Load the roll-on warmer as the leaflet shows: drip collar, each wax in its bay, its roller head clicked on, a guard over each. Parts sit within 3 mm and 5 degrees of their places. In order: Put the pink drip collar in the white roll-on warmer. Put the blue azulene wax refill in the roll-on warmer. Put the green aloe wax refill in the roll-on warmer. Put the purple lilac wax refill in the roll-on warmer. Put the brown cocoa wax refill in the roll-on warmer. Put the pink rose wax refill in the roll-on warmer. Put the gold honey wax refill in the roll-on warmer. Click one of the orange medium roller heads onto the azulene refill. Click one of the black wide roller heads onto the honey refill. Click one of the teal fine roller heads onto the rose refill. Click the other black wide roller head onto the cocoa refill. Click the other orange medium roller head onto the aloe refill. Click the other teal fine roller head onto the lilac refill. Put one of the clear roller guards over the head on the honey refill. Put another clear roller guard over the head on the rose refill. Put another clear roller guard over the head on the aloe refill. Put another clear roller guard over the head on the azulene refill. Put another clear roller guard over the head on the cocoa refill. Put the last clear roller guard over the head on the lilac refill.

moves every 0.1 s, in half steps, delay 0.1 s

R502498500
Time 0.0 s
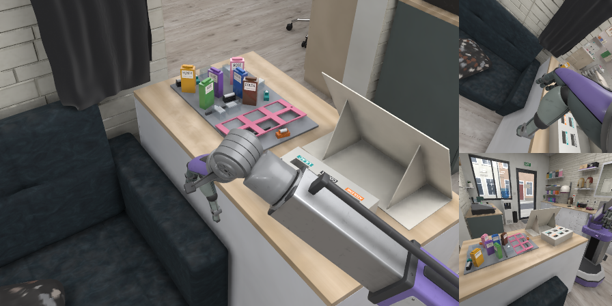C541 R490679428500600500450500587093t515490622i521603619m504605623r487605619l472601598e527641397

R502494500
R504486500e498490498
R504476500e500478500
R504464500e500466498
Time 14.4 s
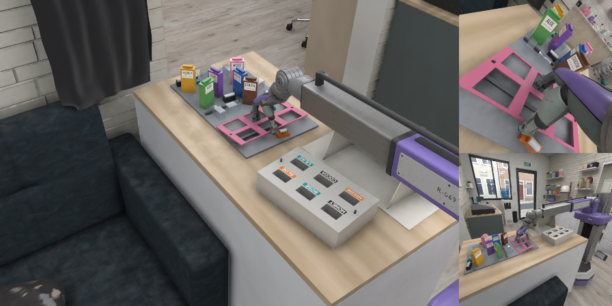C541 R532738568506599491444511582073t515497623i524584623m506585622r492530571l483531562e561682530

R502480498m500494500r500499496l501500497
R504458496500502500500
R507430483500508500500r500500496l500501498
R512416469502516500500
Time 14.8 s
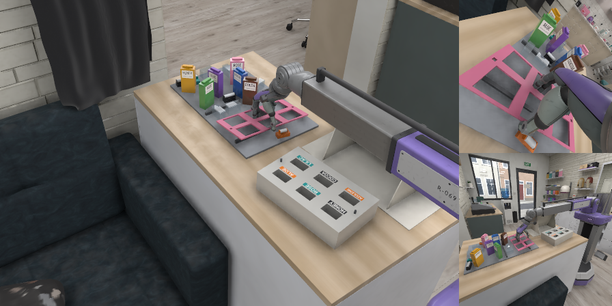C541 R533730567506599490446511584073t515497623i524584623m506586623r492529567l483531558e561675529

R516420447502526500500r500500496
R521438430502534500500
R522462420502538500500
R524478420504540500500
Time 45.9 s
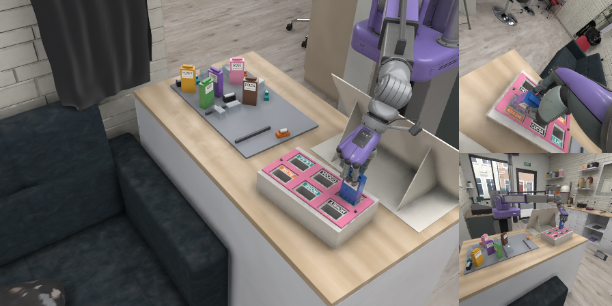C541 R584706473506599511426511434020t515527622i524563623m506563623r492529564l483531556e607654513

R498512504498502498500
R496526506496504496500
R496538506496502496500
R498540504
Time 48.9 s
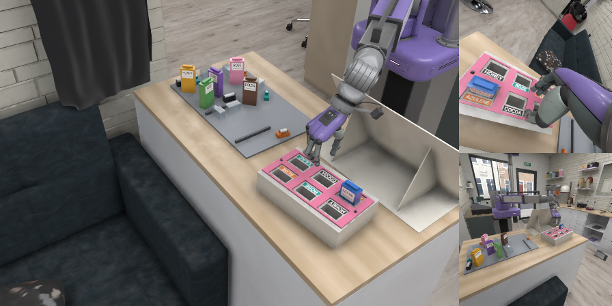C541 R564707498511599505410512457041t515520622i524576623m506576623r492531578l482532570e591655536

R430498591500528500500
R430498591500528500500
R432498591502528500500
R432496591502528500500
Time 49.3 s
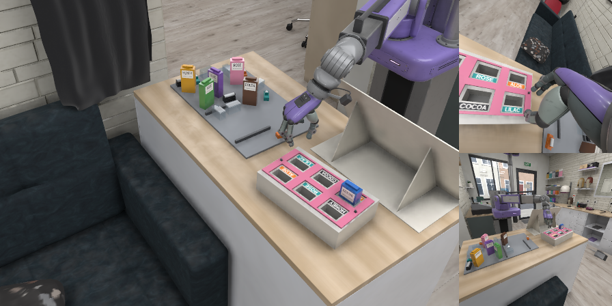C541 R549707517512599503404513476041t515520622i524576623m506576623r492531578l482532570e581655548

R430496593500528502500
R430496593500528500500
R432498591502528500500
R432498591502528500500
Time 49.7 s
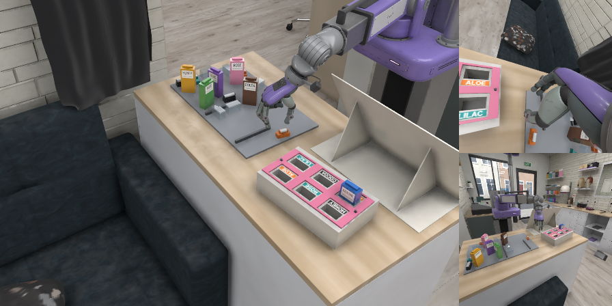C541 R535707535513599500401513496041t515520622i524576623m506576623r492531578l482532570e571655561

R430496593500528500500
R430496593500528500500
R432496591502528500500
R432498591502528502500
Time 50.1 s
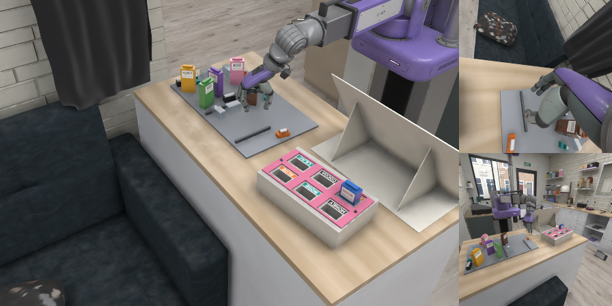C541 R523706551514599498402514513041t515520622i524576623m506576623r492531578l482532570e562655570

R432496591500528502500
R432496591500528500500
R430496593500528500500
R432498591500528500500
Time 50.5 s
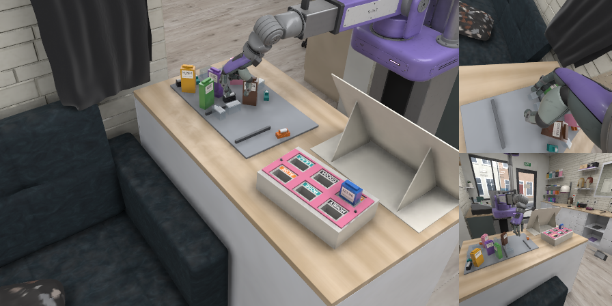C541 R509706570513599495406514533041t515520622i524576623m506576623r492531578l482532570e550654581

R432498591500528500500
R432498589502528500500
R436496587502526502500
R443498576502524502500
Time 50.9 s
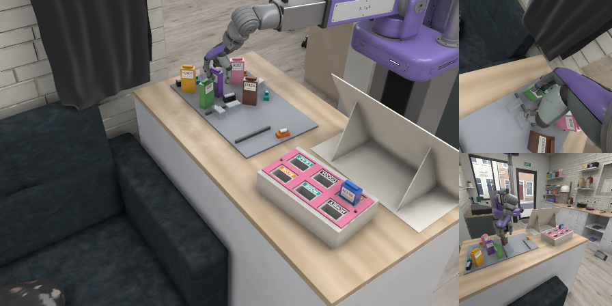C541 R494706588513599492415515551041t515520622i524576623m506576623r492531578l482532570e536654593

R460510555500516500500
R476520532500510500500
R491516515
hold
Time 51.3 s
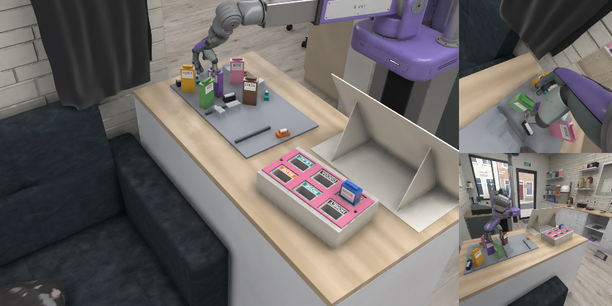C541 R485708600511599491422515561041t515520622i524576623m506576623r492531578l482532570e526656600

hold
hold
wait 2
R504500500
hold
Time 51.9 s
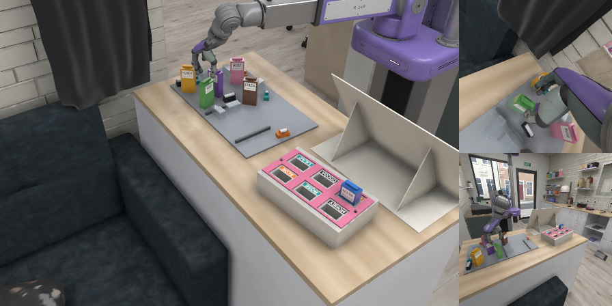C541 R485709600511599491422514561041t515520622i524576623m506576623r492531578l482532570e526656600

R502498500
hold
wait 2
R500510502
R500522502
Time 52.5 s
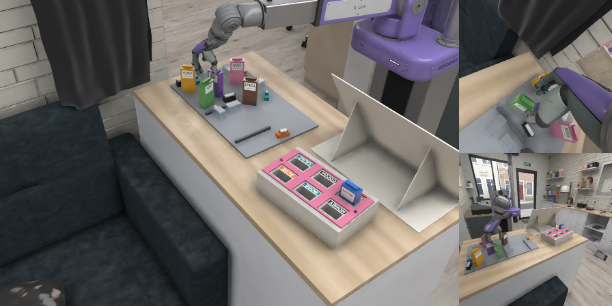C541 R485709600511599491422514561041t515520622i524576623m506576623r492531578l482532570e527656600

R500532502
R500538502
R500536502
R502526502
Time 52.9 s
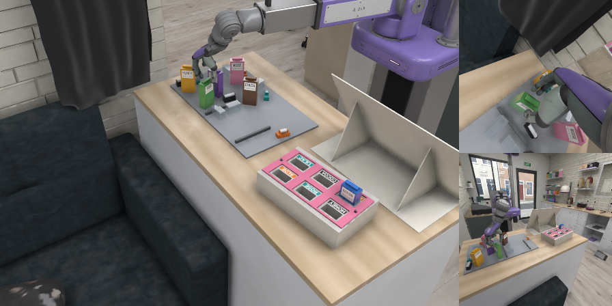C541 R485716600511599491422514561041t515520622i524576623m506576623r492531578l482532570e526663600

R502514502
hold
hold
Rt500502500i500499500m500499500
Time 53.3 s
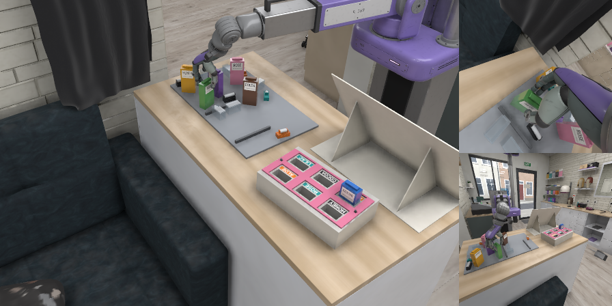C541 R485719600511599491422514561041t515520622i524576623m506576623r492531578l482532570e526665600

Rt500505500i500496500m500496500
Rm500496500
Rt500505500i500497500m500496500
Rt500504500i500497500m500496500
Rt500504500m500496500
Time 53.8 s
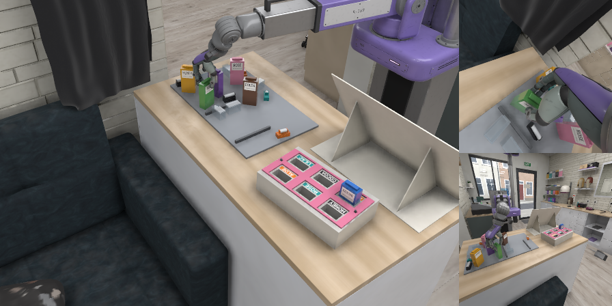C541 R485719600511599491422514561030t515526622i524571623m506571623r492531578l482532570e526665600

Rt500504500i500497500m500496500
Rt500504500i500497500m500496500
Rt500504500m500496500
Rt500499500i500497500m500501500
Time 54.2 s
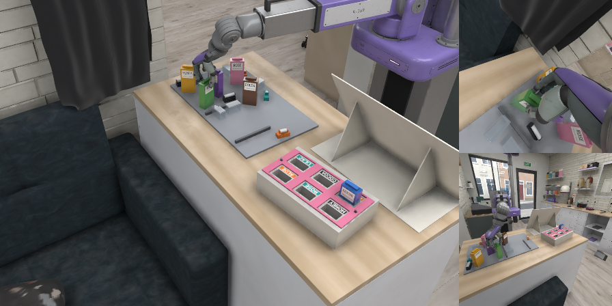C541 R485719600511599491422514561023t515529622i524568623m506567623r492531578l482532570e526665600

Ri500497500m500501500
Rt500502499i499500500m500499500
Rt501509498i499500500m500496499r500500498l501500499
Rt501515496i499497499m500493498r500499496l501499496
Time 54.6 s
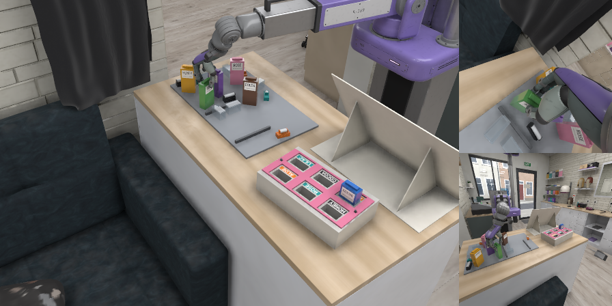C541 R485719600511599491422514561024t515528622i524567623m506567623r492531578l482532570e526665600

Rt502517495i499493499m499492497r500499496l502499496
Rt501514495m499491497r500499496l502499496
Rt501514495r500499496l502500496
Ri500492498r500499496l501499496
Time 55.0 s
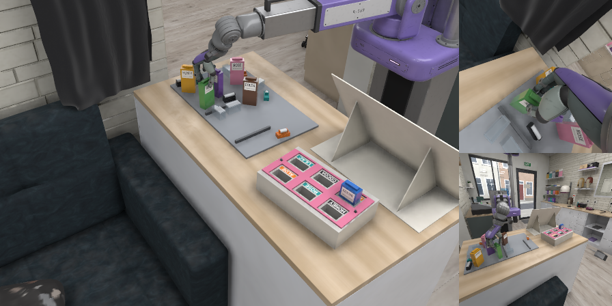C541 R485719600511599491422514561020t515531622i523567623m506567623r492530574l483531565e526665600

Rr500499496l501499496
Rr500499496l500499496
R502490502i499493499r500499496
R502472500r500499496l500500498
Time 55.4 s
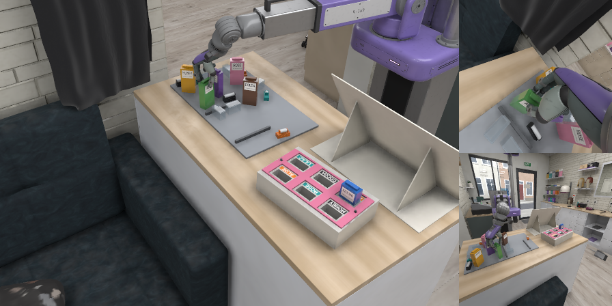C541 R485718600511599491422514561020t515531622i524567623m506567623r492529569l483530559e526664600

R507450489500496502500r500499496l500501498
R516430473502488500500
R529430450502480500500
R541448427502472500500t501514495i499493498r500501498
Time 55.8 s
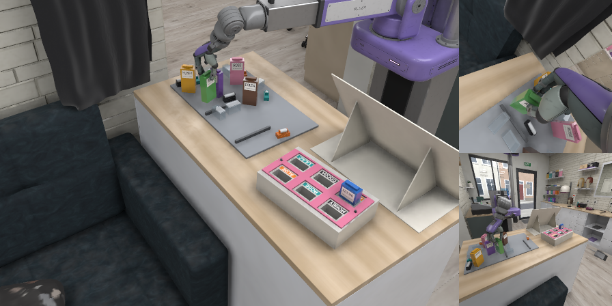C541 R487708596511599493419513557020t515531622i524567623m506567623r492528566l483531557e528657598

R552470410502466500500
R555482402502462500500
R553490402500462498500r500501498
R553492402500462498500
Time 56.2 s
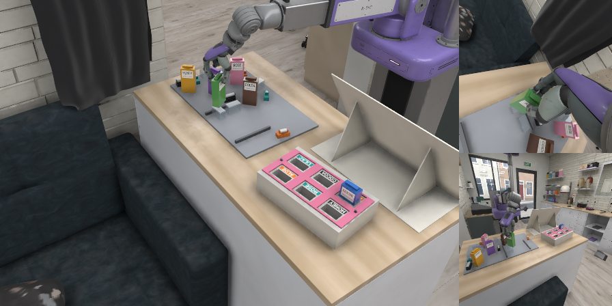C541 R498702575513599498406513533020t515531622i523567623m506567623r492529565l483531557e540651584

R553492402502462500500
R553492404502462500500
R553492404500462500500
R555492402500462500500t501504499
